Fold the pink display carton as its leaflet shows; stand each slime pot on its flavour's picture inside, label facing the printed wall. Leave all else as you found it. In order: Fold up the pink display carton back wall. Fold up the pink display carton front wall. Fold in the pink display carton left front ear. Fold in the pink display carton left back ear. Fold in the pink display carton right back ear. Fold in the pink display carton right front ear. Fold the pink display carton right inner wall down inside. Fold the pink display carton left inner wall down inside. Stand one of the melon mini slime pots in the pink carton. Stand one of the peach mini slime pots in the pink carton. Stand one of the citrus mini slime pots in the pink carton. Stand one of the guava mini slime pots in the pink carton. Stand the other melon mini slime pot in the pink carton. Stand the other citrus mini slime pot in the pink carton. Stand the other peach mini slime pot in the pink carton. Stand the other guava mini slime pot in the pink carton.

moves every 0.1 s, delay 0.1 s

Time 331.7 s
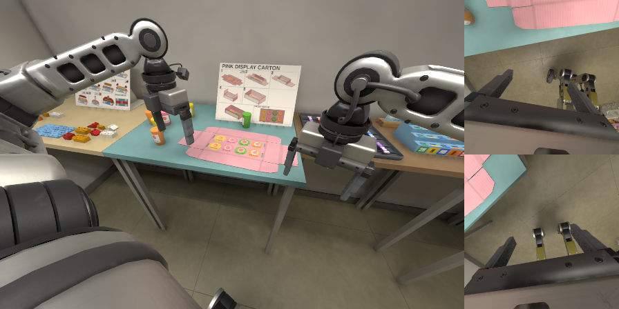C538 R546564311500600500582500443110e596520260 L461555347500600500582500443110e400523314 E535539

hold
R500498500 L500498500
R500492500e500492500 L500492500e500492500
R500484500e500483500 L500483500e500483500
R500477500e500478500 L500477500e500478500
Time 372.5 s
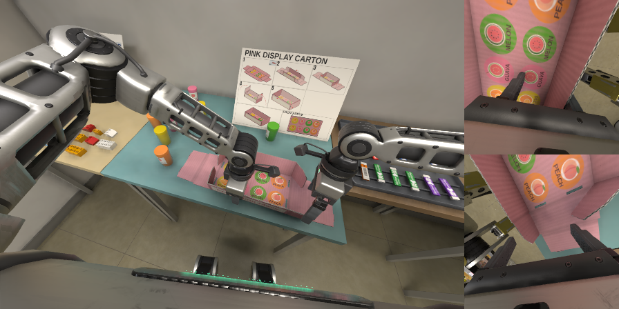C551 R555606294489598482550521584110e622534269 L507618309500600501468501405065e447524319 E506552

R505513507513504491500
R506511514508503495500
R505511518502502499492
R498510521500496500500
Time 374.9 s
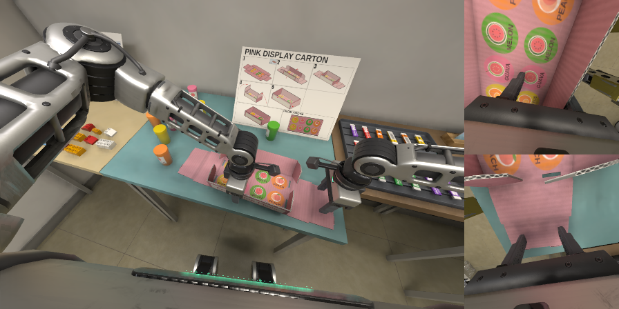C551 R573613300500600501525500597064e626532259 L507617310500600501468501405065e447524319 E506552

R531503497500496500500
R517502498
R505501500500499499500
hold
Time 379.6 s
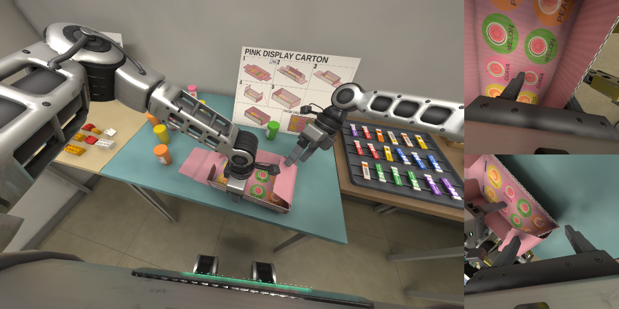C551 R551600327461589475574546548090e612535282 L507617310500600501468501405066e447523319 E506552

hold
R500502500500500499485
R494501490499501500500 L499512498
R489502481499501501500 L499513498
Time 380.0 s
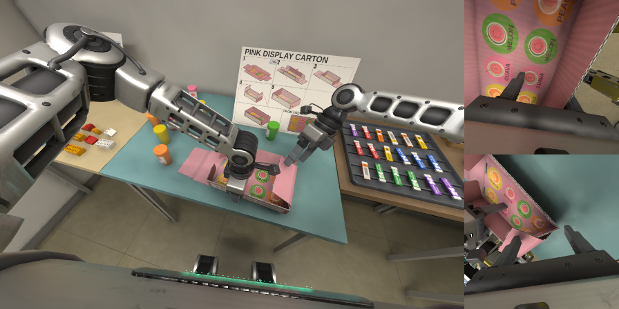C551 R551600326461589475574546548075e612535282 L507617310500600501468502405066e447524319 E506552

R488503479
R489508481
R490514487
R491519492496499501497
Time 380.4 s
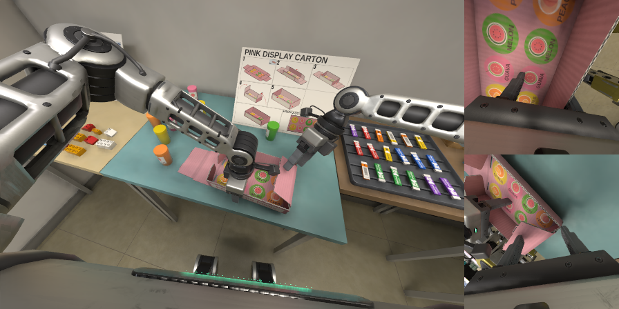C551 R548598321461590479576544548075e615534279 L507617311500600502468502405065e447524319 E506552

R492525495497500500500e494507506
R492532497498502498492 L500513498
R494535496496505497500
R500502503499500500500 L500502503499500500500
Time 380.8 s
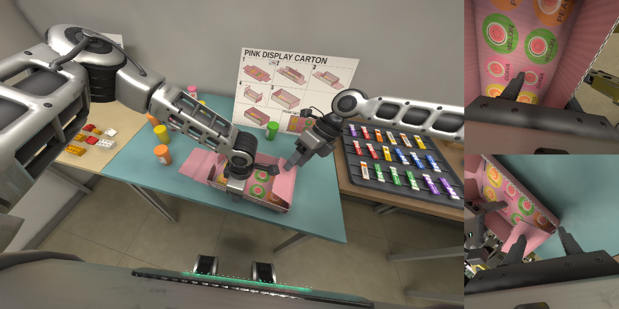C551 R549600323467593485581536546063e614533281 L507617311500600503468503405066e447524320 E506552

R501502503499498502500
R499503502
hold
R500503498 L500502499
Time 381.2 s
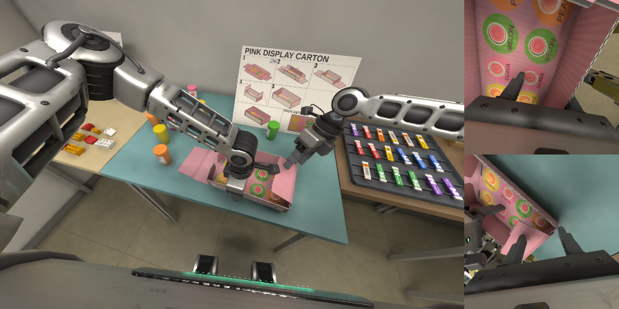C552 R549599323467593485581536546064e615532279 L507616311501600503468503405066e446523319 E506552

hold
R500503498
R500503498499500500511
R498504497496497503500 L499504499497502501500
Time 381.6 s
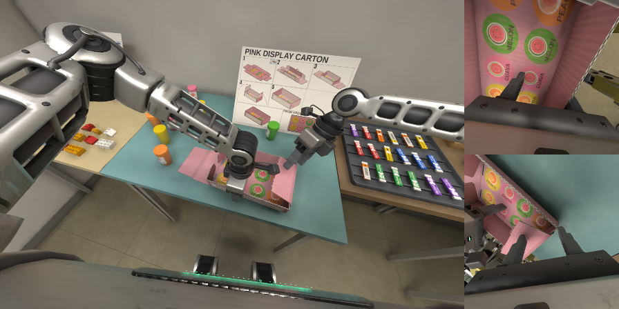C552 R549599323466593485581537546064e615533279 L507617311500600503468503405066e446523319 E506552

R495506495491494507500 L499507499495504501500
R495505496492494507500 L499510499495505501500
R496504497496496504500 L499513499496503501494
L500514500
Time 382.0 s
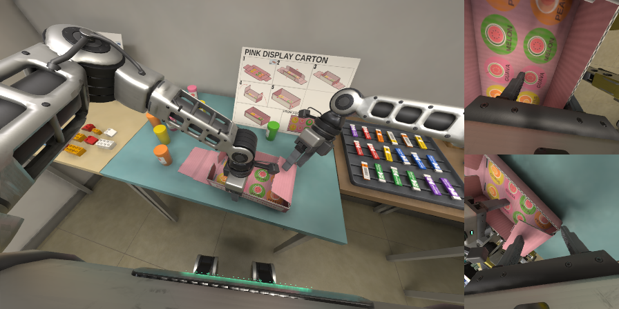C551 R548600322461589475575546547075e613535281 L507617311500600500465500406065e446524319 E506552

L500514500496501501491
L500514500
L500514499
hold
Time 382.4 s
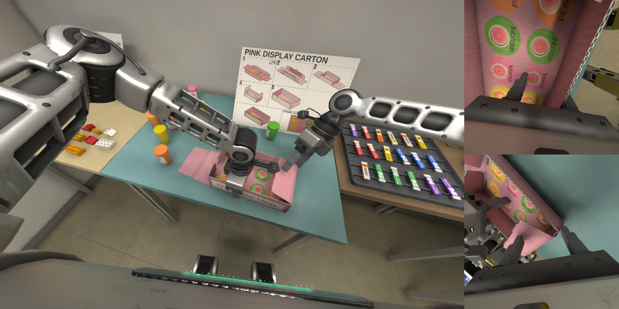C551 R548600322460588474574547548075e613535281 L507617313500600501465501406054e446524319 E506552

hold
hold
R496502494
R494503490
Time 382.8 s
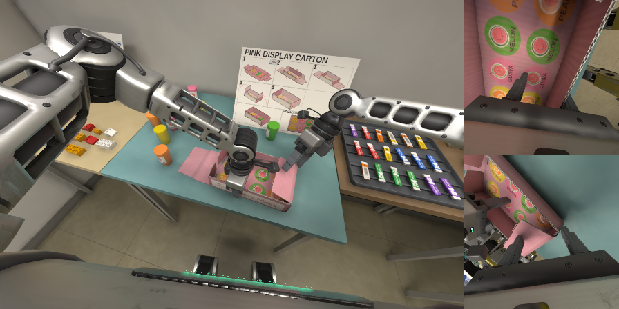C551 R548600322460588474574547548075e613535281 L507617313500600501465501406054e446524319 E506552

R494507492
R494511495498500500496
R494517496499501498500
R494522497500503497491
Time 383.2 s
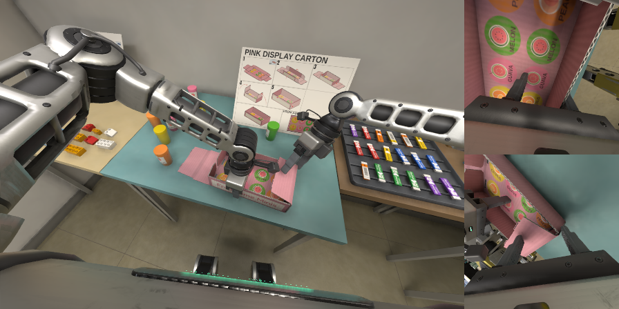C551 R547601321462589476575545548073e614536281 L507617313500600501465501406054e446524319 E506552

R496522498499506496500e496503504
R496520498496508495494
R497516496493510494500
R496512492491513493495
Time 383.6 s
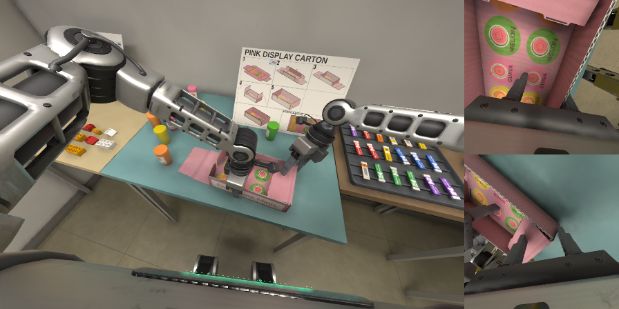C551 R548606322469593481584536541060e612535282 L507617313500600501465501406054e446524319 E506552

R497511489490514493500
R496510485489514493490
R494509482488514493500 L500514500
R490508478487513494490
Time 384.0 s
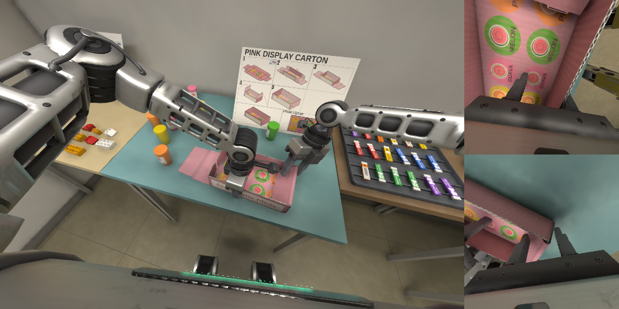C551 R549609321477595478594528519050e610535284 L507617312500600501464501407054e446524319 E506552

R491507479488513494500 L501514501496500501500
R490506479488513495492
R492505481487513495500
R491505480486513496492
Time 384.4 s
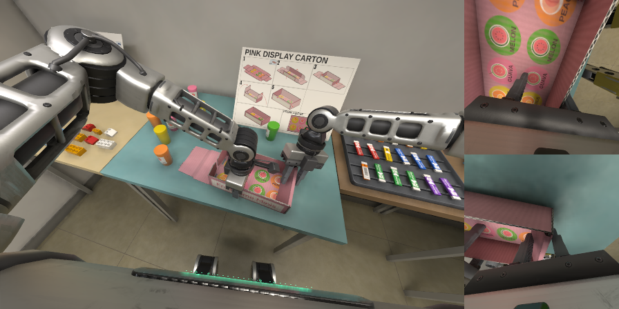C551 R547611313482593468598518495034e608535286 L507617312500600500463500407054e446524319 E506552

R493505481486513496500e494503505
R491504481485512497500
R491501480485511497503
R491498479485509497481
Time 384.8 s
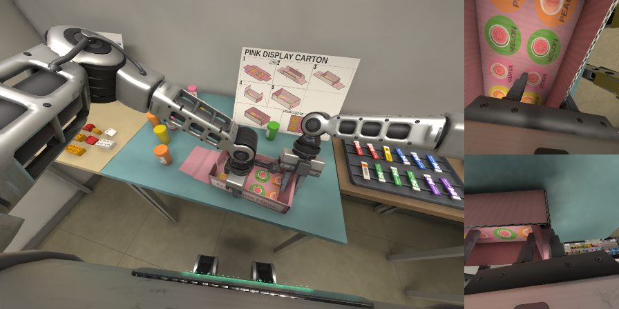C551 R544611306481587454596507473027e606536289 L507617313500600500463500407054e447524319 E506552

R498498485490505498500
R505499493
R505499494
R501500496498499499500
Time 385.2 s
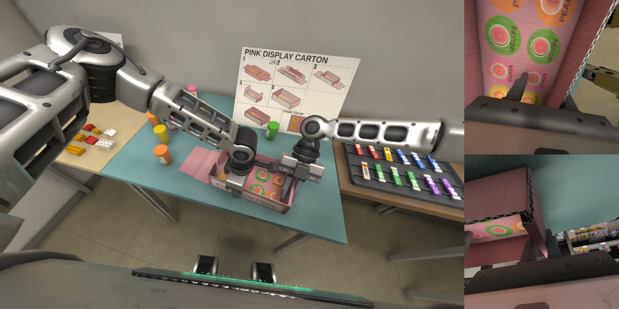C551 R543610300477581446593502463009e607538287 L507617312499600500463500407054e446524319 E506552

hold
hold
R500506497
R500512497
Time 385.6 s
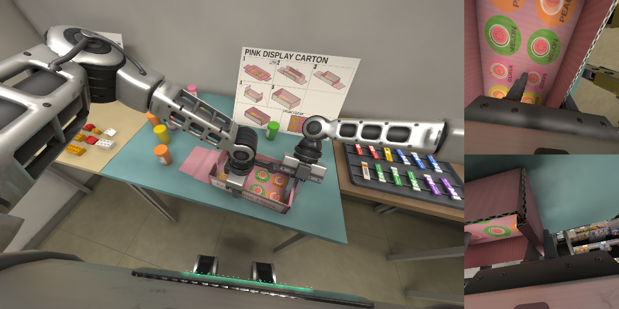C551 R544610300477581446593501462009e607538287 L507617312500600500463500407054e446524319 E506552

R500518497
R500523497 L501515500
R500523497
R500519497
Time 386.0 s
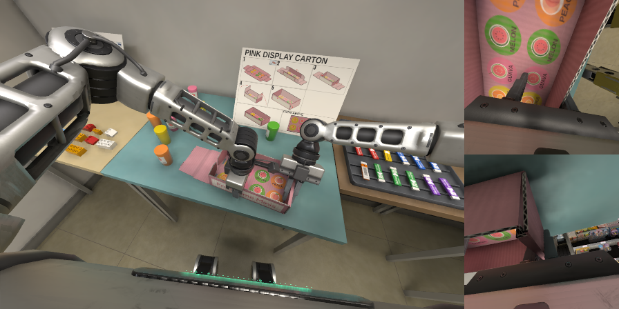C551 R544613301478581446593501463010e606539288 L507617313500600500463500407054e447525320 E506552

hold
R500517496
hold
hold
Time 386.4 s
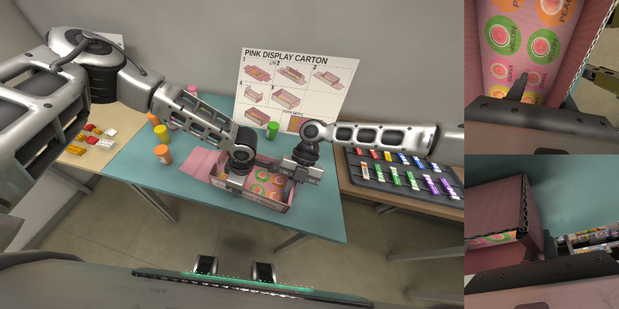C551 R544613301478582447593500463010e606539288 L507617313500600500463500407054e447525320 E506552

hold
hold
hold
hold
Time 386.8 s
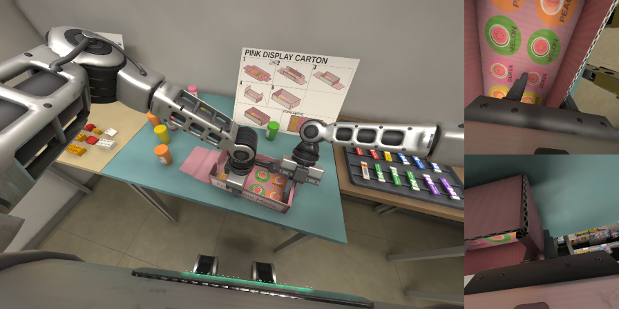C551 R544614301479582448593500463009e606539288 L507617313500600500463500407054e447525320 E506552

R500506496 L501503500497500501521
R501499495 L501491500
R507497493 L501478502
R513498491 L498467500498501500500e491478499
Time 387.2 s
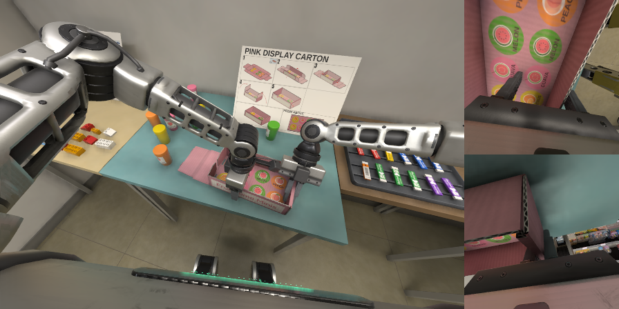C552 R544612299479582446593500463009e606538286 L507613312499600499463498407075e446523318 E506552

R515500492 L493462502499502500500e488473497
R514501494499499500535 L487463506499501500493
R509501496 L474476511500498500500
R502501500500500499539 L462490516500495500488
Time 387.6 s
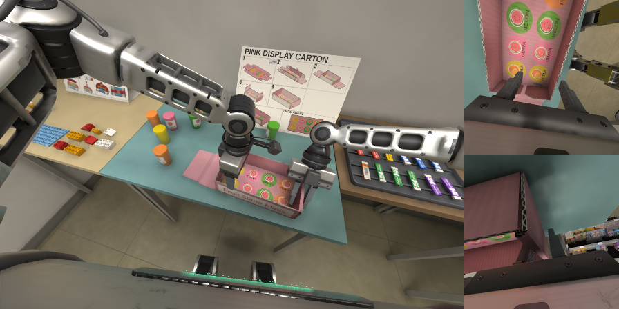C552 R550612296479581445593500464042e610538283 L503598314499600498462498407068e439513317 E506552

R496502506507501496500e498494503 L457498518500494500500
R492503511514501493522e497490505 L456502519501494500494
R492504513518500492500e496490506 L457506519501495500500
R492503513519500491522e495490507 L458511520500495501500
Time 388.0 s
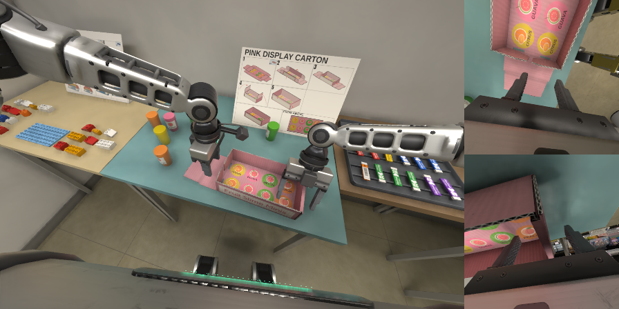C552 R548614300486591461593498463088e610535284 L481598323500600499471499404055e417512311 E506552

R491502514518501491500 L461517522
R491502514518501491500 L464523522
R492502513518500491500 L467527522501500500500
R492502513517500492500 L470528521e486521494
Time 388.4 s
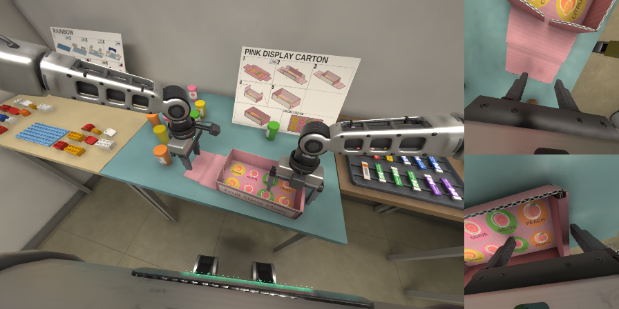C552 R544614305498599484592496462110e607532287 L467605332499600498474498404055e409516308 E506552

R495506508511501495500 L474525518e491519496
R499512502 L481519513e494513497
R501512500 L490510507
R501510500
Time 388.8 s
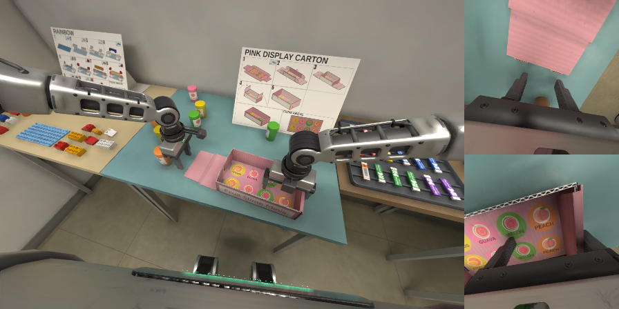C552 R542617308503600498592496461109e604533290 L457615339500600499474499404055e404524306 E506552

R502510500
R502510500
hold
R502509500498500497500
